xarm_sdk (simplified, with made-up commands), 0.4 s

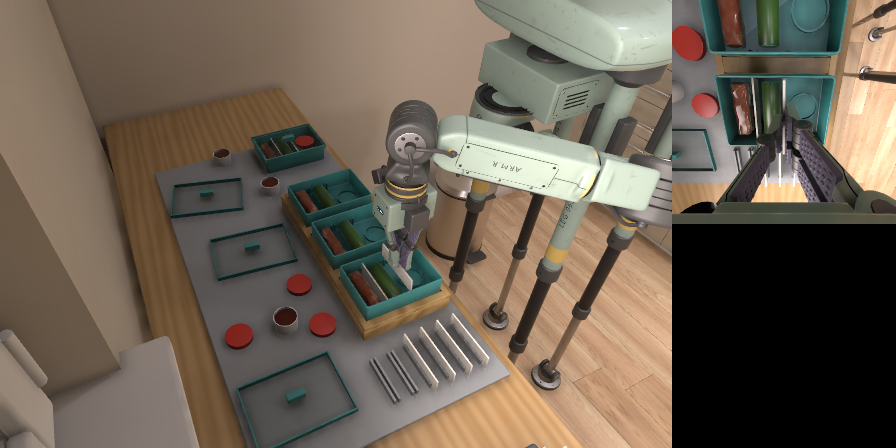R 556 159 109, 0 0 -100, -100 -1 0, 2. Base. Camera 897 640 715, -31 -67 -67, -90 43 0
arm.set_servo_cartesian([556.3, 159.0, 108.8, 179.9, 0.1, -89.6])
arm.set_gripper_position(15)
base.move(0.0, 0.0, 0.0)

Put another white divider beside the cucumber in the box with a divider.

arm.set_servo_cartesian([556.2, 159.1, 98.8, 180.0, 0.0, -89.6])
arm.set_gripper_position(0)
